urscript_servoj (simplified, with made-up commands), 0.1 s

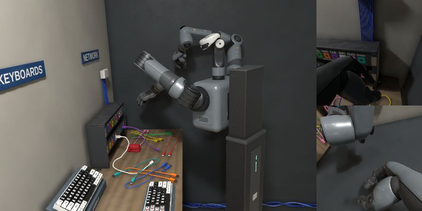R joints 145 75 -97 111 -88 100 -155, 432 -164 460, 9 -66 -74, 97 23 -9, 9, tips 25 28 124, 25 64 124, 6 44 75, -13 40 67. L joints 122 40 -111 94 -102 79 -22, 610 46 222, 52 -18 -84, -33 -94 0, 10, tips 25 -28 124, 25 -64 125, 6 -43 75, -13 -40 67. Torso joints 605. Base. Camera -759 1256 674, 69 -68 -25, -71 -70 -5
right: servoj([2.5282, 1.3082, -1.6849, 1.9334, -1.5385, 1.7446, -2.7058])
right: rq_move(230)
right: set_thumb([0.025, 0.028, 0.124])
right: set_index([0.025, 0.064, 0.124])
right: set_middle([0.006, 0.044, 0.075])
right: set_ring([-0.013, 0.040, 0.067])
left: servoj([2.1235, 0.7062, -1.9329, 1.6342, -1.7850, 1.3745, -0.3766])
left: rq_move(230)
left: set_thumb([0.025, -0.028, 0.124])
left: set_index([0.025, -0.064, 0.125])
left: set_middle([0.006, -0.043, 0.075])
left: set_ring([-0.013, -0.040, 0.067])
set_torso([0.605])
set_base([0.000, 0.000, 0.0000])

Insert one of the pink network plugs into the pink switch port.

right: servoj([2.5280, 1.3066, -1.6850, 1.9322, -1.5385, 1.7445, -2.7055])
right: rq_move(229)
right: set_index([0.026, 0.064, 0.124])
right: set_ring([-0.013, 0.041, 0.067])
left: servoj([2.1108, 0.7138, -1.9377, 1.6326, -1.8098, 1.3336, -0.4054])
left: rq_move(231)
left: set_thumb([0.025, -0.027, 0.124])
left: set_index([0.025, -0.065, 0.125])
set_base([0.000, 0.000, -0.0005])
